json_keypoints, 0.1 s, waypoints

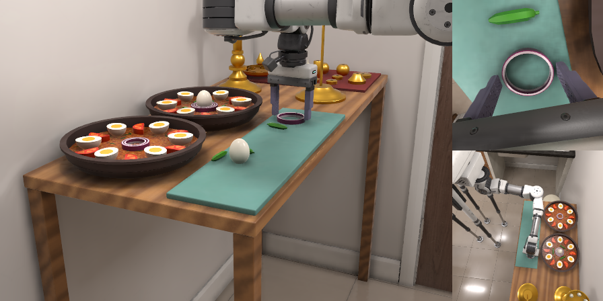R 649 -328 33, 0 1 -100, 100 1 0, 77. Base. Camera 76 839 411, 52 -78 -35, -84 -54 -2
{"arm": {"points": [648.8, -328.2, 153.3, 599.9, -327.9, 33.4, 697.4, -327.3, 33.3]}, "base": [0.0, 0.0, 0.000]}

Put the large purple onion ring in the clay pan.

{"arm": {"points": [647.9, -328.1, 147.9, 600.3, -327.9, 27.5, 697.7, -326.7, 28.4]}, "base": [0.3, 0.6, 0.000]}
